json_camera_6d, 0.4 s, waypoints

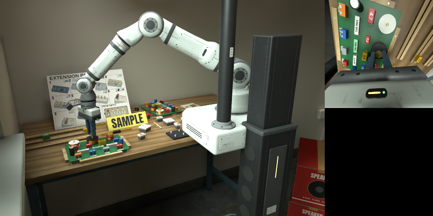R -319 111 1225, 3 95 31, -71 -19 67, 20. Base. Camera 544, -2 -95 -31
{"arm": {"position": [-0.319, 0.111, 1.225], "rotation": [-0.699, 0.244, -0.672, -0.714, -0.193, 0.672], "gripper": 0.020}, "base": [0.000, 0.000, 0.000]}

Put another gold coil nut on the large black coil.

{"arm": {"position": [-0.319, 0.117, 1.227], "rotation": [-0.699, 0.244, -0.672, -0.714, -0.193, 0.672], "gripper": 0.000}, "base": [0.000, 0.000, 0.000]}
